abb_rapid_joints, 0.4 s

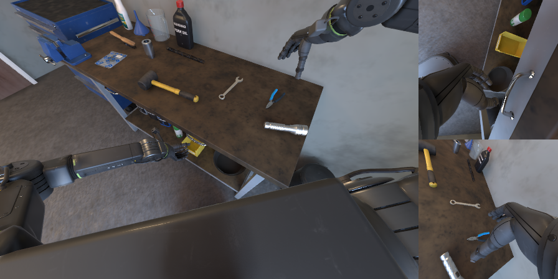R joints -4 114 16 121 92 -57 42, 462 -331 1131, 0 0 -100, 100 0 0, 81, tips 13 -10 103, 18 89 104, 3 90 105, -11 90 102, -24 88 86. L joints 59 43 -100 108 -134 36 3, 443 27 786, 29 -90 -34, -5 -36 93, 30, tips 12 -18 104, 18 -60 105, 3 -61 105, -10 -61 102, -23 -63 92. Torso joints 722. Camera 119 -15 1376, 50 -10 -86, -21 -98 0
T_ROB_R: MoveAbsJ [-4.3,114.2,15.9,120.9,92.5,-57.2,42.2], vmax, fine, tool0;
T_ROB_R: g_MoveTo 80.6;
T_ROB_R: Set_thumb [12.5,-10.3,103.3];
T_ROB_R: Set_index [17.8,89.0,104.3];
T_ROB_R: Set_middle [3.3,89.6,105.3];
T_ROB_R: Set_ring [-10.6,89.9,102.2];
T_ROB_R: Set_little [-23.7,87.8,85.8];
T_ROB_L: MoveAbsJ [58.8,42.7,-99.9,108.4,-134.2,36.4,2.7], vmax, fine, tool0;
T_ROB_L: g_MoveTo 29.8;
T_ROB_L: Set_thumb [12.4,-18.1,104.3];
T_ROB_L: Set_index [17.7,-60.1,104.9];
T_ROB_L: Set_middle [3.4,-60.8,104.9];
T_ROB_L: Set_ring [-10.4,-61.4,102.2];
T_ROB_L: Set_little [-23.0,-63.2,91.7];
Set_torso [722.1];

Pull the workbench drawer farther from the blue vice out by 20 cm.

T_ROB_R: MoveAbsJ [-4.3,114.2,15.9,120.9,92.4,-57.1,42.2], vmax, fine, tool0;
T_ROB_L: MoveAbsJ [50.3,40.9,-92.8,105.3,-138.4,31.5,17.9], vmax, fine, tool0;
T_ROB_L: g_MoveTo 30.3;
T_ROB_L: Set_thumb [12.6,-17.4,104.4];
T_ROB_L: Set_index [17.6,-60.9,105.2];
T_ROB_L: Set_middle [3.4,-61.1,105.0];
T_ROB_L: Set_ring [-10.5,-62.1,102.2];
T_ROB_L: Set_little [-22.9,-63.1,91.7];
